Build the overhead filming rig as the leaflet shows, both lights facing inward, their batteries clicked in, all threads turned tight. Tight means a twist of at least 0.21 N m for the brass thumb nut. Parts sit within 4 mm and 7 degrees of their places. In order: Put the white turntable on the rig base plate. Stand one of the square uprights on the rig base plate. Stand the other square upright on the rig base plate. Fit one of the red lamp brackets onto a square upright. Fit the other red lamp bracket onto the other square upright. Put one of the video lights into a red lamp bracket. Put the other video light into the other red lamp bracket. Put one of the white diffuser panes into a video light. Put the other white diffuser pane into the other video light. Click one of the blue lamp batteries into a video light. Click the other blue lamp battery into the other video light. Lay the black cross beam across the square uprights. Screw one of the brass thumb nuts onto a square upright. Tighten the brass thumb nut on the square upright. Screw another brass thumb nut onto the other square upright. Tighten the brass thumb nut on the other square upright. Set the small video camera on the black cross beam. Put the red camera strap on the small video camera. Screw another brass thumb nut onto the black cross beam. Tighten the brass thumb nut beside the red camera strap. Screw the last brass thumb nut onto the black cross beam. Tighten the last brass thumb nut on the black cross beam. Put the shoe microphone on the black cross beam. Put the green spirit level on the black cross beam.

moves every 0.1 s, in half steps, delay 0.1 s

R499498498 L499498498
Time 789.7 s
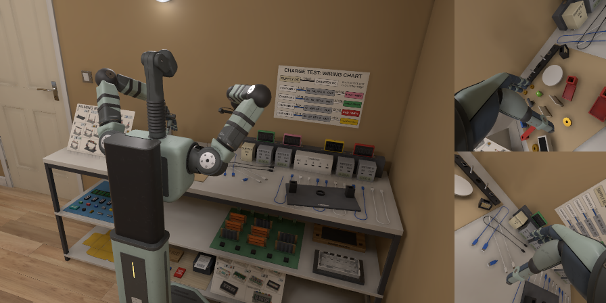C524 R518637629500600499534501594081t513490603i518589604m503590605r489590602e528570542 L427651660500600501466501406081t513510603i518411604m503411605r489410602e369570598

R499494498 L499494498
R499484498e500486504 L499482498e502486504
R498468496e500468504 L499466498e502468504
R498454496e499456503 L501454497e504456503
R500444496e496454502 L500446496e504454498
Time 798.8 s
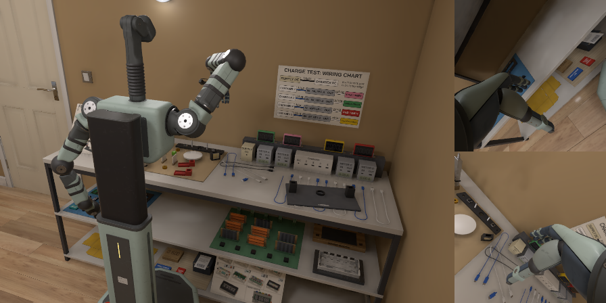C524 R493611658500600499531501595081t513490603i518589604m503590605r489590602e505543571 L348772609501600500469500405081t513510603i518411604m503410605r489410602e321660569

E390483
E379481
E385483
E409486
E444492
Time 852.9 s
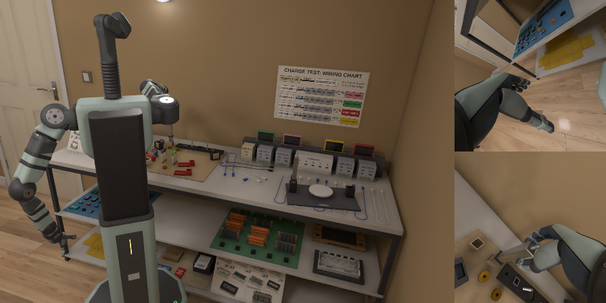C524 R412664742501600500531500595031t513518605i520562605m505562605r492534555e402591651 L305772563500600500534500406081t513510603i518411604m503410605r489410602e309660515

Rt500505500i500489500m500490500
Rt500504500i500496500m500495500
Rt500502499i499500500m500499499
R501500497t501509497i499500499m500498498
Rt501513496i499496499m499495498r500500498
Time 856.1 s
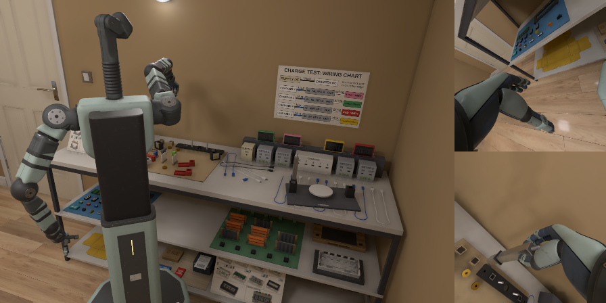C524 R422624741502600499534500594015t512526604i519554605m505554605r492536547e416570646 L309772565501600500531500405081t513510603i518411604m503410605r489410602e313660517

B469450450
B467447448
B468449449
B470453452
B475460460
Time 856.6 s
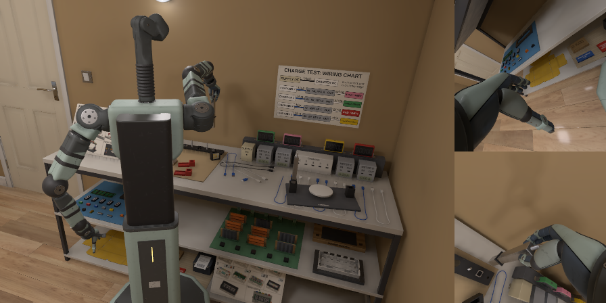C524 R487624724501600499550500586015t512526604i519554605m505554605r492536547e461570632 L344772571500600500514500401081t513510603i518411604m503410605r489410602e337660524

B481469469
B489481481
hold
hold
hold
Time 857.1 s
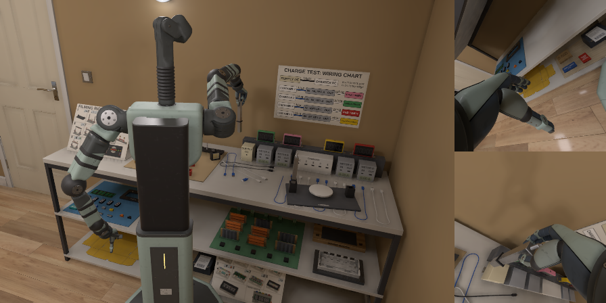C524 R520624710500600500558500581015t512526604i519554605m505554605r492536547e485571622 L363771572500600500504500400081t513510603i518411604m503410605r489410602e351660526

hold
hold
hold
hold
hold
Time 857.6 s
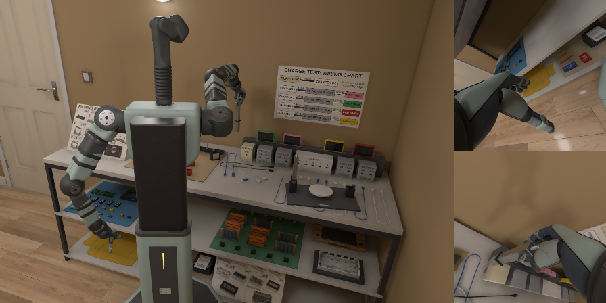C524 R518624711501600499558500581015t512526604i519554605m505554605r492536547e485570622 L361772573500600500504500400081t513510603i518411604m503410605r489410602e351660526

hold
hold
R521498481500504500500
R544500462500510500500
R569502441500516500500
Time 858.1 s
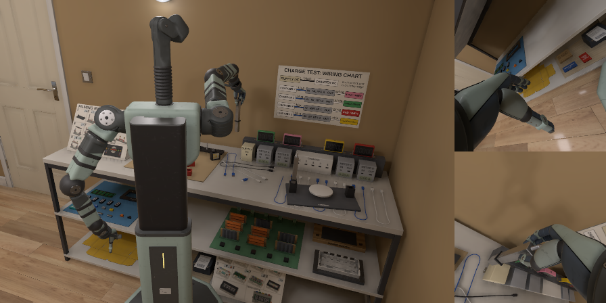C524 R519624710501600499559500581015t512526604i519554605m505554605r492536547e484570622 L361772573500600500504500400081t513510603i518411604m503410605r489410602e351660526

R588504426500518500500
R599506417500520500500
R602508415500520500500
R603510413500520500500
R602510415500520500500e526496502
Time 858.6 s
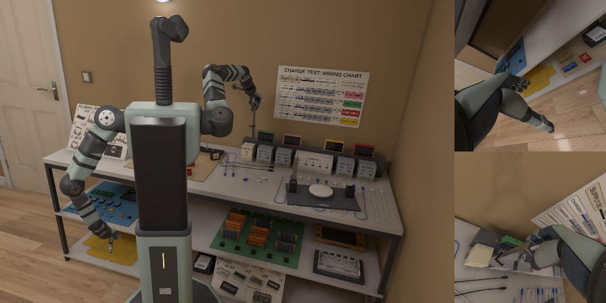C524 R542626691500600499571500570015t512526604i519554605m505554605r492536547e482565619 L361772573500600500504500400081t513510603i518411604m503410605r489410602e351660526

R602510415500520500500
R600510416500520500500
R600510416500520500500
R602508415500520500500
R599508415500520500500
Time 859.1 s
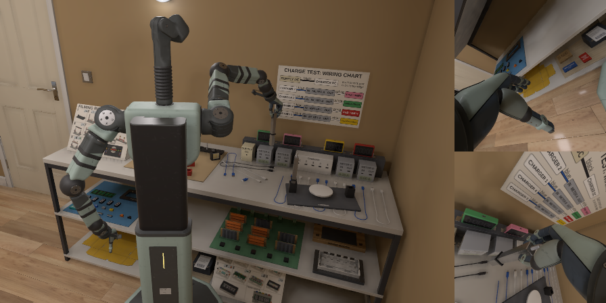C524 R569629669500600500583500556015t512526604i519554605m505554605r492536547e492563619 L361772573500600500504500400081t513510603i518411604m503410605r489410602e351660526

R599508415500520500500e565504495
R599508415500520500500e569508493
R599508415500520500500
R599508415500520500500
R600508413500522500500
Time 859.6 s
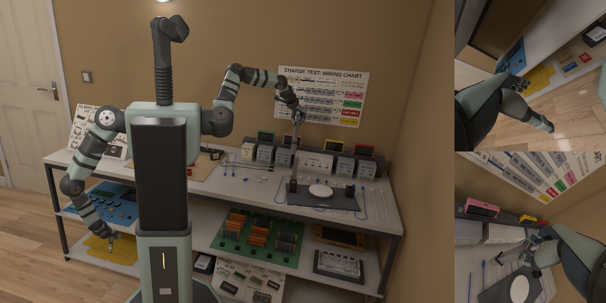C524 R595631647500600500592501540015t512526604i519554605m505554605r492536547e510563617 L361772573500600500504500400081t513510603i518411604m503410605r489410602e350660526

R599506415501522499500
R598506413501522499500
R596506412500524500500
R596508412500524500500
R596510415501524499500
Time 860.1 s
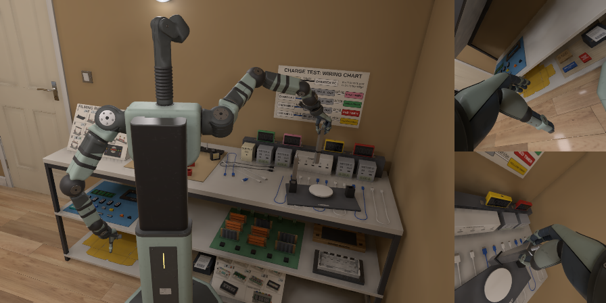C524 R622634624499600500598501520015t512526604i519554605m505554605r492536547e532566608 L362772573500600500504500400081t513510603i518411604m503410605r489410602e350660526

R595512413501524499500
R589518416500524500500t500512496i499492497m500494498r500501500
R582522421500524500500
R567524437501520499500
R551526452500514497500
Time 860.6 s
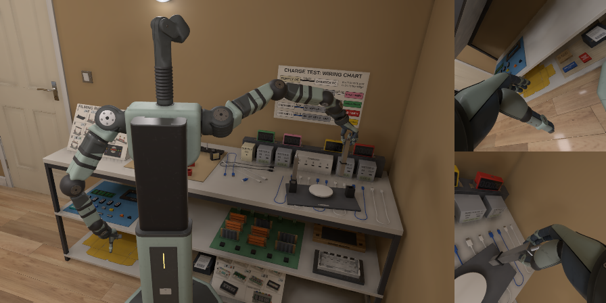C524 R647639602499600500600501498015t511526604i519553605m505554605r492536546e553576590 L362772573500600500504500400081t513510603i518411604m503410605r489410602e350660526

R531528466500508497500i500494498
R519526477
R508524488
R501522493
R498512496
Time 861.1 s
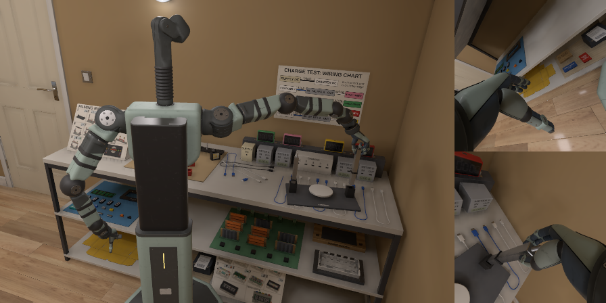C524 R655647594500600500600500491015t511525604i520553604m505554605r492537547e561586581 L362772573500600500504500400081t513510603i518411604m503410605r489410602e350660526

Rt502513496
hold
hold
hold
hold
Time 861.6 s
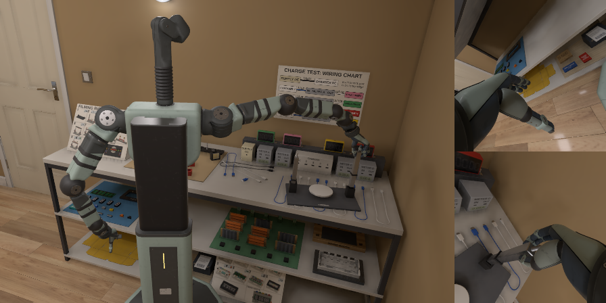C524 R656649594500600500600500491015t511526604i520553604m505554605r492537547e561587581 L362772573500600500504500400081t513510603i518411604m503410605r489410602e350660526

R494498500
R493498502t503513496
hold
hold
hold
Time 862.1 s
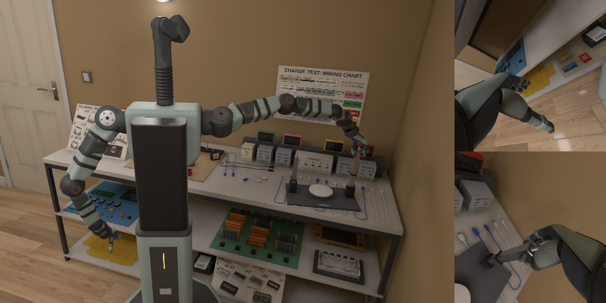C524 R655649594500600500600500491015t512525604i520553604m505554605r492537547e561587582 L362772573500600500504500400081t513510603i518411604m503410605r489410602e350660526

hold
hold
hold
R499496499499504501500
R500496500499506501500
R501498501499506501500
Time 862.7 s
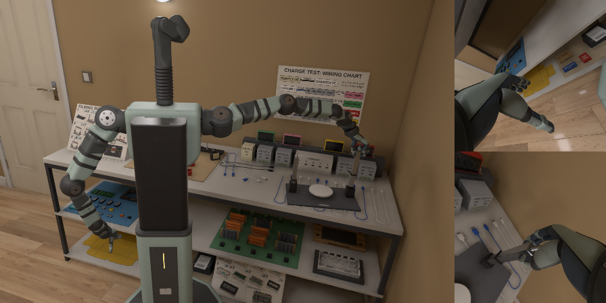C524 R655648594499600499599501489015t512525604i520553605m505554605r492537547e561587581 L362772573500600500504500400081t513510603i518411604m503410605r489410602e350660526

R501498499497506500500
R500496497499504501500
hold
R497496500500500500500
hold
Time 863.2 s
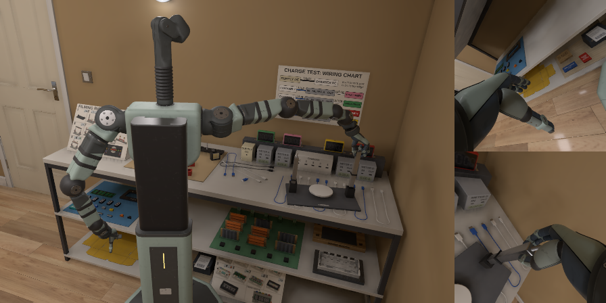C524 R656649594498600498599502486015t512525604i520553605m505554605r492537547e562590579 L362772573500600500504500400081t513510603i518411604m503410605r489410602e350660526

hold
R497498497
hold
hold
hold
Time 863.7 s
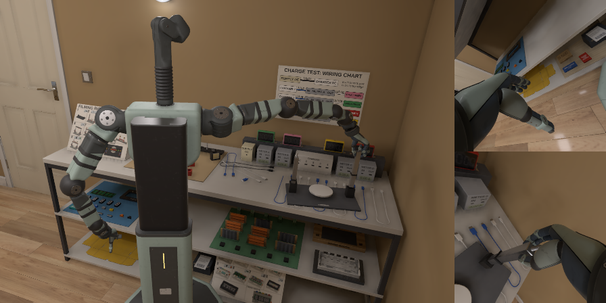C524 R656649594498600498599501486015t512525604i520553605m505554605r492537547e562590580 L362772573500600500504500400081t513510603i518411604m503410605r489410602e350660526

hold
R497502497
R497508497
R497510497
R497508497
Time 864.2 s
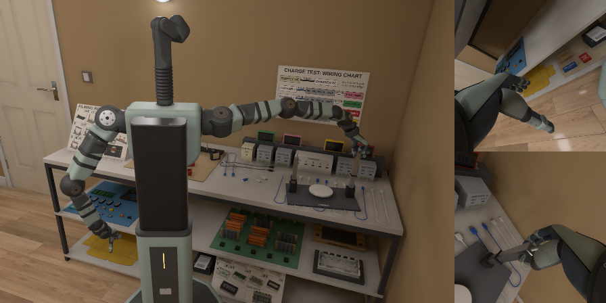C524 R656650594498600498599501486015t512525604i520553605m505554605r492537547e562591580 L362772573500600500504500400081t513510603i518411604m503410605r489410602e350660526

hold
hold
hold
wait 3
R499514499
R499532499
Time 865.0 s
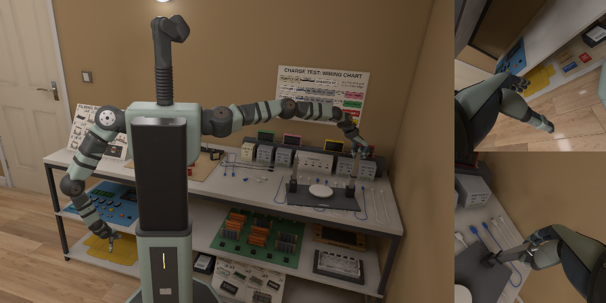C524 R656651594498600498599501486015t512525604i520553605m505554605r492537547e562591580 L362772573500600500504500400081t513510603i518411604m503410605r489410602e350660526

R497542497
R497540497
R497530497
R497520497
hold
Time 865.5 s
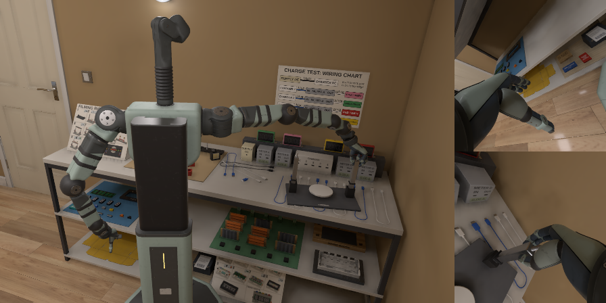C524 R656661594498600498599501486015t512525604i520553605m505554605r492537547e563598579 L362772573500600500504500400081t513510603i518411604m503410605r489410602e350660526

hold
hold
R496498499t501507499i499496499m500497499
Rt500499500i500499500m500499500
Ri500501500m500501500
hold
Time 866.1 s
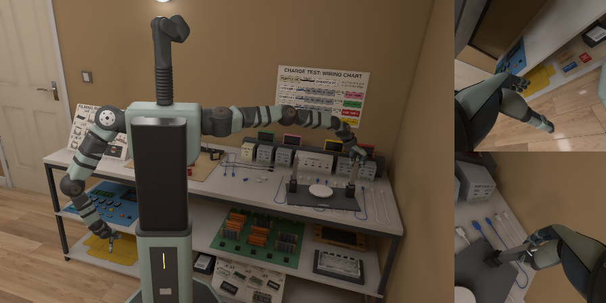C524 R656662594498600498599501486018t512524605i520554605m505554605r492537547e563599579 L362772573500600500504500400081t513510603i518411604m503410605r489410602e350660526

Rt500500499i500501500m500502500
Rt500499500i500502500
Rt500495500i500505500m500505500
Ri500505500r500499504
Rt501496500
Rr500499504
Rm500501500r500499504
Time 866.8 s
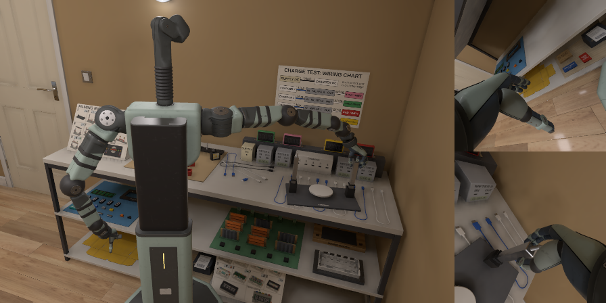C524 R656663594498600498599501486028t512519604i520560605m505560605r492536550e563599579 L362772573500600500504500400081t513510603i518411604m503410605r489410602e350660526

Rr500499504
Rr500499504
hold
hold
R499478499t500496500i500504500m500504500
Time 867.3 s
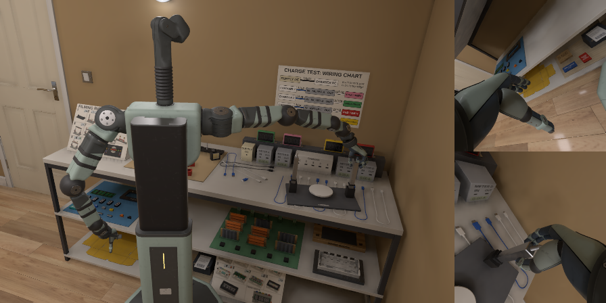C524 R656663594498600498599501486030t513518604i520560605m505561605r492534555e563599579 L362772573500600500504500400081t513510603i518411604m503410605r489410602e350660526

R499458499t500492500i500508500m500507500
R496446499t500490500i500510500m500510500e499472501
R494442497
R496436496
R497434497
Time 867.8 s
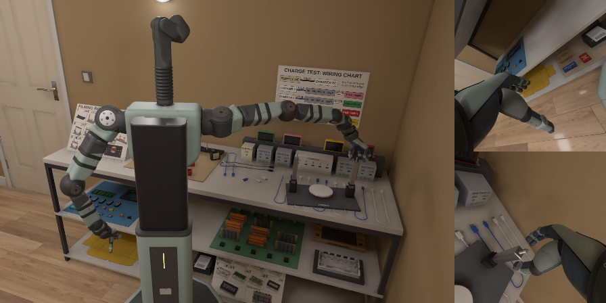C524 R656653594499600498599501486049t513509604i520570605m505570605r492534556e562593580 L362772573500600500504500400081t513510603i518411604m503410605r489410602e350660526

R497436497
R497444497
R497466497
R499486499
hold
